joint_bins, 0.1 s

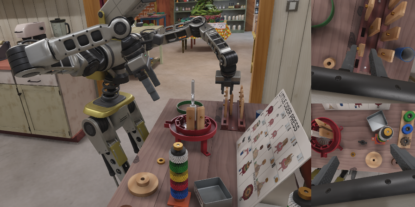R joints 144 72 -121 113 -72 78 10, 426 -296 1126, 37 20 -91, 48 -87 0, 110. L joints 106 24 -126 77 -80 88 151, 506 245 930, -11 41 -91, 97 25 0, 28. Torso joints 408. Base. Camera 802 -896 1394, -49 77 -41, 86 51 -6

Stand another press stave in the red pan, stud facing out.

128 128 128 128 128 128 128 255 128 129 128 128 128 128 128 65 128 128 128 128
